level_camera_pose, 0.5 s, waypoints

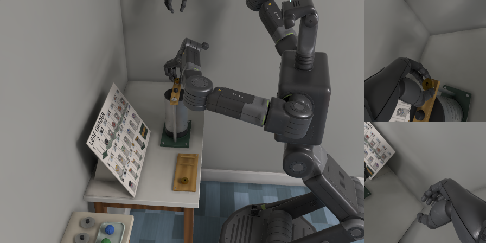R -27 649 1774, 0 100 0, -98 0 -22, 27, tips 15 26 124, 21 68 126, 4 68 125, -12 68 121, -28 70 109. L -26 880 1525, 0 100 0, 66 0 -75, 18, tips 20 -30 124, 25 -66 124, 5 -61 123, -10 -40 58, -21 -40 53. Base. Camera 1132, 0 59 81, 100 0 0
R493662694500600500402500478027t500500500i500500500m500500500r500500500l500500500 L494720631500600500566500425018t500500500i500500500m500500500r500500500l500500500 B500500500

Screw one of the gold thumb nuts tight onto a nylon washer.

R494662694500600500403500478028i500501500 L494720632500600501557501418003t498463481i497519493m501515493r499499499l500499499
